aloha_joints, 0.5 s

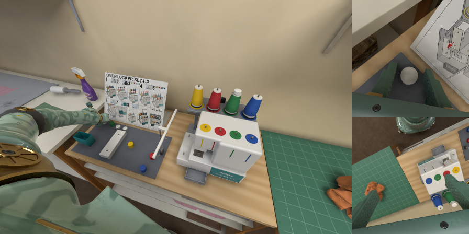R joints 154 29 -96 90 -94 143 -168, 323 -129 644, 0 0 -100, 0 100 0, 110. L joints 37 70 -72 53 50 -21 -103, 410 738 29, 43 47 -77, 73 -68 -1, 45. Torso joints 366. Base. Head 30 45. Camera 127 41 645, 62 35 -70, 50 -87 0
[0.638, 1.222, -1.261, 0.933, 0.875, -0.374, -1.794, 0.41, 2.685, 0.499, -1.676, 1.565, -1.642, 2.504, -2.936, 1.00, 0.366, 0.000, 0.000, 0.000, 0.519, 0.779]

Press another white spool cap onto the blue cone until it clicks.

[0.637, 1.220, -1.262, 0.930, 0.875, -0.372, -1.794, 0.15, 2.685, 0.499, -1.676, 1.565, -1.642, 2.504, -2.936, 1.00, 0.366, 0.000, 0.000, 0.000, 0.518, 0.778]
